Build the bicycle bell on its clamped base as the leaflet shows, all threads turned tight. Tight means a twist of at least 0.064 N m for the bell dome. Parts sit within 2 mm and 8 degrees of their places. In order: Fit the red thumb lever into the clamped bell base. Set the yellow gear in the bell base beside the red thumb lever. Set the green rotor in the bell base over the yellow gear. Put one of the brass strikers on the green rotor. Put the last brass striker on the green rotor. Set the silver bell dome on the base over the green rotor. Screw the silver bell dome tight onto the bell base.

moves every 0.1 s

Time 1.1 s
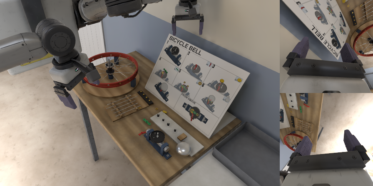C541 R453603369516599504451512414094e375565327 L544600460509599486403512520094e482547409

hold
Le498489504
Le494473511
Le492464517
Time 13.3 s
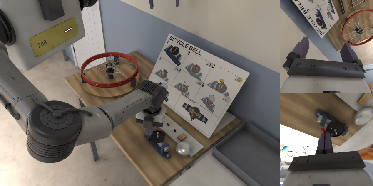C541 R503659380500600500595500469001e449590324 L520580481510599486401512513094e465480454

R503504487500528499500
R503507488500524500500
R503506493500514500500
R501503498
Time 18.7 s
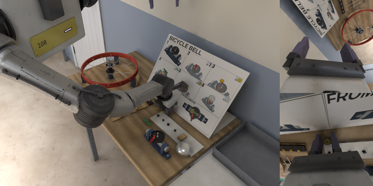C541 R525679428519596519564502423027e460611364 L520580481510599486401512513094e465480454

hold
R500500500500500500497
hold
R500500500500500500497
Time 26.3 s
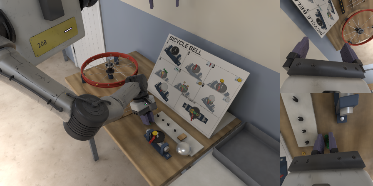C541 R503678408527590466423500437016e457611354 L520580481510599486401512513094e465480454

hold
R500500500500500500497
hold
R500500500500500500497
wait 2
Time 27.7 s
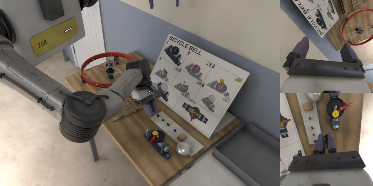C541 R506655399527590466422500438011e458599342 L521580481510599486401512513094e465480454

R513496456500502500500
R512500460
R510503468499501500500
R507506476
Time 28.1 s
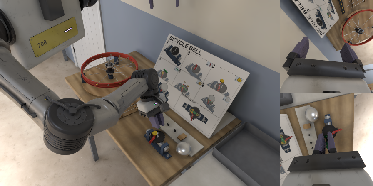C541 R511654383527590466421500439011e453596332 L520580481510599486401512513094e465480454

R505507486
R502505493
R500503499e501498500
hold
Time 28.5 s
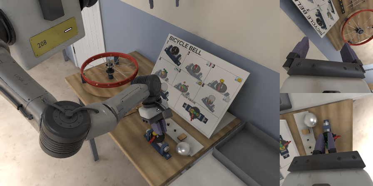C541 R512657377527590465420500439011e452596331 L520580481510599486401512513094e465480454

R500501501
hold
R500500500
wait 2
R500501500
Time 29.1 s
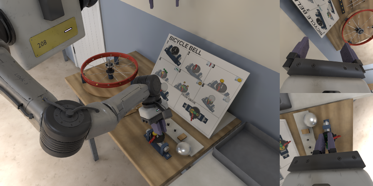C541 R513657378527590465420500439011e452595331 L520580481510599486401512513094e465480454

R500502500
R500503500
R500503500
R500503500
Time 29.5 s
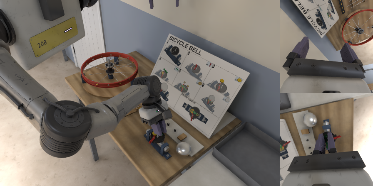C541 R513658378527590465420500439011e452596331 L520580481510599486401512513094e465480454

R500504500
R500505500
R500506500
R500506500
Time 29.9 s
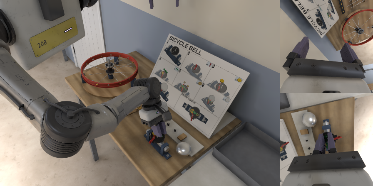C541 R513660378526590465420500440011e452597332 L520580481510599486401512513094e465480454

R500505500
R500505500
R500505500
R500504500
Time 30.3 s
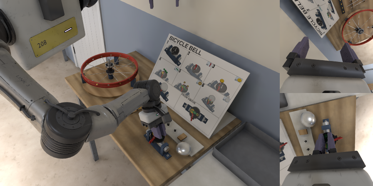C541 R513662378527590465420500439011e452598332 L520580481510599486401512513094e465480454

hold
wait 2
R500500500500500500505
hold
hold
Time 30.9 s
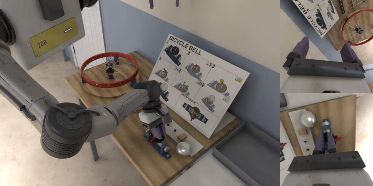C541 R513663378527590465420500439014e452599332 L520580481510599486401512513094e465480454

hold
R500496502501500500507
R500488505501499500500
R501486515501493502500
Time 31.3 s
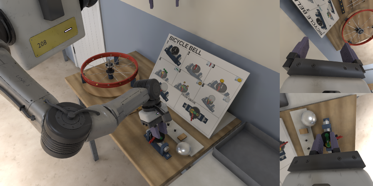C541 R512660379527590466421500439023e452598332 L520580481510599486401512513094e465480454

R503492530502483504500
R503499541503475505500
R503502542503470504500
R503503539503469503500
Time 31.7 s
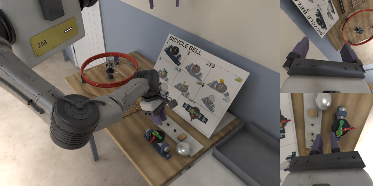C541 R514659394531593479446499416023e456596337 L520580482510599487401512513094e465480454

R503503537503469502500e509495512
R503503537503469501500e509494511
R503503536503468499500e508496511
R502503536502468497500
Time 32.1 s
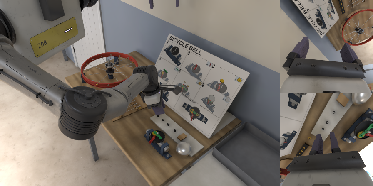C541 R515660410535594499491502400023e460594343 L520580481510599487401512513094e465480454

R502503537501469495500
R503504539501470494500
R503505541501470493500
R502511536501475494500
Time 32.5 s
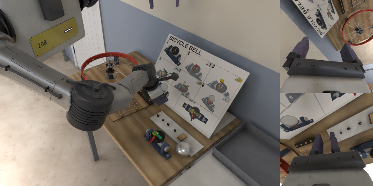C541 R516662427539590517537502407023e463595350 L520580481510599487401512513094e465480454

R502521525501484495500
R501525513501492497500e500512513
R500523505500497499500
R500516500
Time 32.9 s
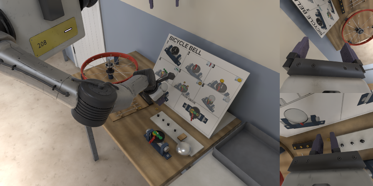C541 R517672435540588524552500414023e464599356 L520580481510599487401512513094e465480454

hold
R500502499
R500500500
hold
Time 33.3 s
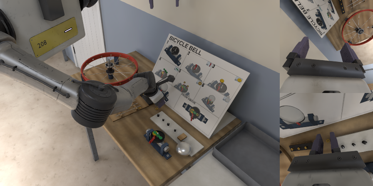C541 R517674434540588524551500414023e463601357 L521580481510599486401512513094e465480454

hold
R500507499
R500514499
R499514500
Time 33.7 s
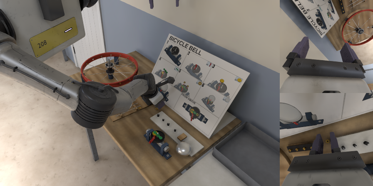C541 R517677434540588524551500414023e463603357 L521580481510599486401512513094e465480454

R499510500
hold
hold
hold
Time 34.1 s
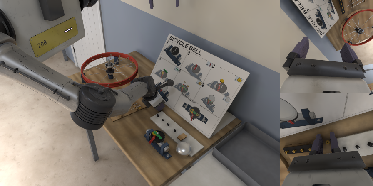C541 R517679434540588524551500414023e462604358 L520580481510599486401512513094e465480454

R501500500500500500497
hold
R500500500
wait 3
R500500500500500500497
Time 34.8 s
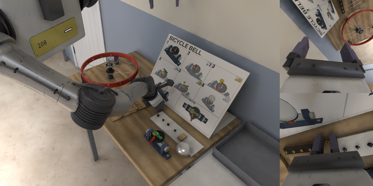C541 R517679434540588524551500414020e462604358 L520580481510599486401512513094e465480454

hold
R500500500500500500497
hold
R500500500500500500497
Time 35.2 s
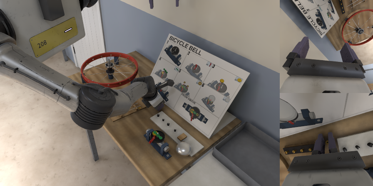C541 R517679434540588524551500414014e462604358 L520580481510599486401512513094e465480454

hold
R500500500500500500497
hold
R500494500
